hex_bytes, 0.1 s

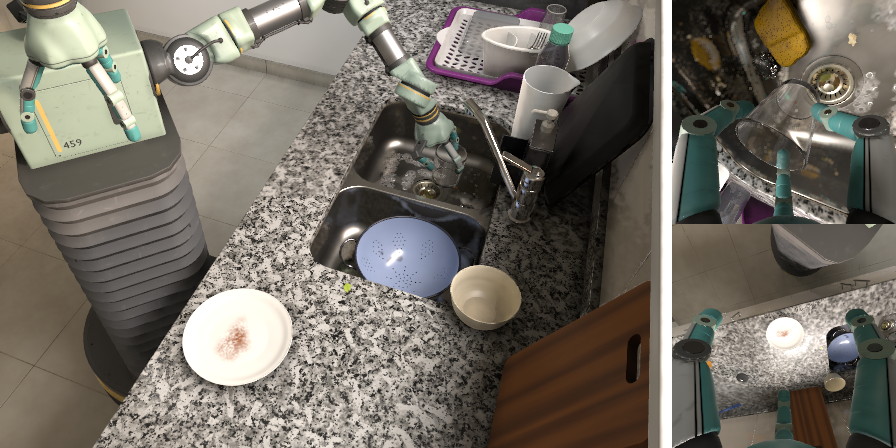R -333 486 628, 0 100 0, 91 0 41, 142, tips 0 -82 147, 71 41 147, -71 41 147. L 286 960 1043, 44 90 -1, -90 44 2, 74, tips 0 42 146, 40 -23 146, -40 -24 146. Camera 1826, 1 76 65, 100 -1 0

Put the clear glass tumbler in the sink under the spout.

8008008008008008000008008008008008008008008008007FE80085B80080080095A800800800800800800800800800
